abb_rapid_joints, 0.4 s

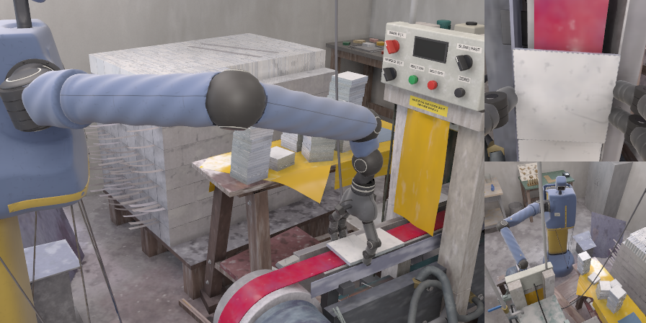R joints 103 46 -123 80 -67 18 19, 855 -454 862, -3 10 -99, -25 96 10, 94, tips 0 -60 177, 15 57 178, -15 57 178. Torso joints 682. Base. Camera 222 -1607 1655, 25 89 -39, 96 -27 -1
MoveAbsJ [103.5,46.4,-122.7,80.2,-67.2,18.1,19.4], vmax, fine, tool0;
g_MoveTo 94.3;
Set_thumb [0.0,-60.1,177.0];
Set_index [15.2,56.7,178.1];
Set_middle [-15.2,56.7,178.0];
Set_torso [682.1];
Set_base [0.0,0.0,0.0];

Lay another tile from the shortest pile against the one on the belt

MoveAbsJ [101.6,41.1,-122.1,71.7,-67.4,20.9,16.9], vmax, fine, tool0;
g_MoveTo 79.4;
Set_thumb [0.0,-40.6,175.9];
Set_index [15.2,39.6,177.1];
Set_middle [-15.2,40.3,177.1];
Set_base [0.1,0.1,0.0];
